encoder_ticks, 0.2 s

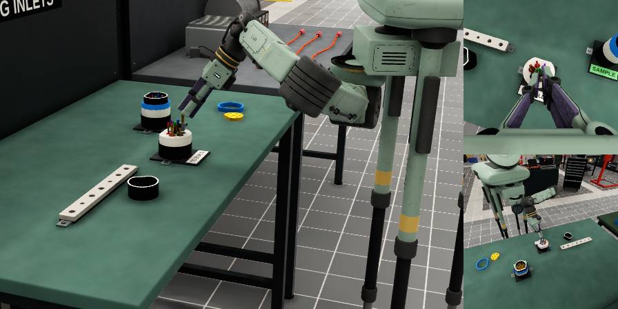R joints -69 107 61 140 92 85 -77, 630 -40 973, 59 -1 -81, 0 -100 1, 5. Torso joints 588. Base. Camera 546 1578 1460, -1 -94 -35, -100 1 2
1268,3264,2742,3643,3093,3020,1168,5,588,0,0,2048

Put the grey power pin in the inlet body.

1269,3264,2744,3644,3095,3019,1166,0,588,0,0,2048
